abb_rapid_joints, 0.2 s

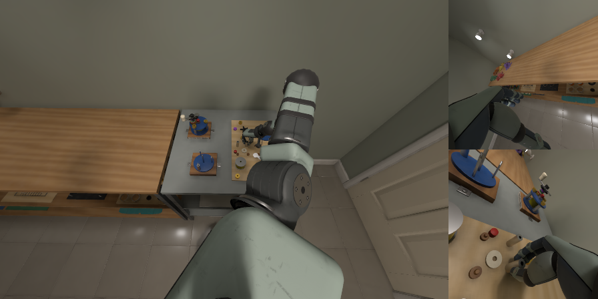R joints 135 69 -45 92 -37 1 -68, 298 -565 43, 0 0 -100, 100 -5 0, 9, tips 13 27 105, 20 49 106, 5 47 106, -8 34 51. L joints 151 49 52 105 67 -10 -37, 511 276 422, 0 0 -100, -100 0 0, 81, tips 13 10 103, 18 -89 104, 3 -89 105, -11 -90 102. Torso joints 811. Base. Head -54 55. Camera 95 -60 733, 33 -46 -82, -81 -59 0
T_ROB_R: MoveAbsJ [134.8,69.3,-45.0,92.3,-37.0,0.7,-68.4], vmax, fine, tool0;
T_ROB_R: g_MoveTo 8.5;
T_ROB_R: Set_thumb [12.9,26.7,104.5];
T_ROB_R: Set_index [20.3,48.9,105.6];
T_ROB_R: Set_middle [5.2,46.8,105.9];
T_ROB_R: Set_ring [-8.2,33.8,50.6];
T_ROB_L: MoveAbsJ [150.8,49.1,52.3,105.4,67.5,-9.8,-36.8], vmax, fine, tool0;
T_ROB_L: g_MoveTo 80.6;
T_ROB_L: Set_thumb [12.6,10.3,103.3];
T_ROB_L: Set_index [17.7,-89.0,104.3];
T_ROB_L: Set_middle [3.4,-89.5,105.3];
T_ROB_L: Set_ring [-10.6,-90.1,102.1];
Set_torso [810.9];
Set_base [0.0,0.0,0.0];
Set_head [-54.1,55.1];

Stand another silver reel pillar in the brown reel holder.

T_ROB_R: MoveAbsJ [137.4,64.4,-50.2,95.6,-40.0,1.0,-66.2], vmax, fine, tool0;
T_ROB_R: g_MoveTo 0.0;
T_ROB_R: Set_thumb [12.9,32.0,103.5];
T_ROB_R: Set_index [19.0,46.0,104.8];
T_ROB_R: Set_middle [4.7,43.2,104.7];
T_ROB_R: Set_ring [-8.2,34.6,50.4];
T_ROB_L: MoveAbsJ [150.8,49.1,52.2,105.4,67.5,-9.8,-36.9], vmax, fine, tool0;
